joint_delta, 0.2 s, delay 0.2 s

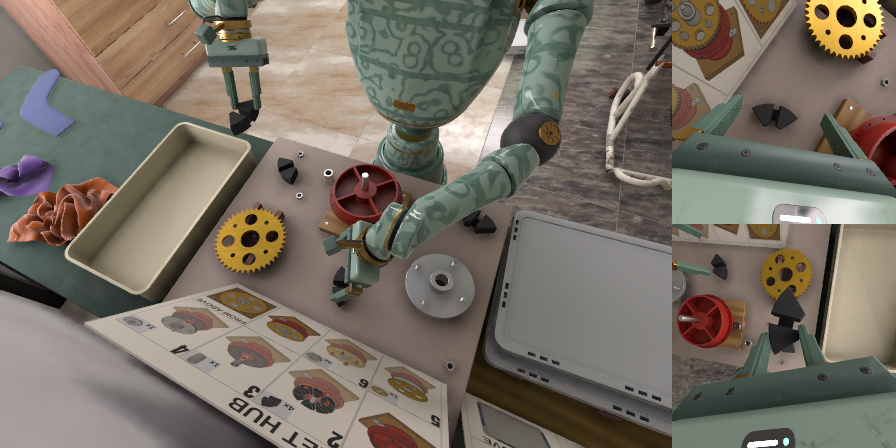R joints 57 64 -32 134 -144 116 -2, 423 -269 272, 46 17 -87, 34 -94 0, 39. L joints 72 12 -64 54 -123 78 -59, 631 34 104, 19 -50 -85, -93 -37 1, 110. Torso joints 387. Base. Camera 842 193 755, -41 -28 -87, -43 90 -9

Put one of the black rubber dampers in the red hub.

R708320256511418559668490 L484468504423526469424500 T499 B500500500
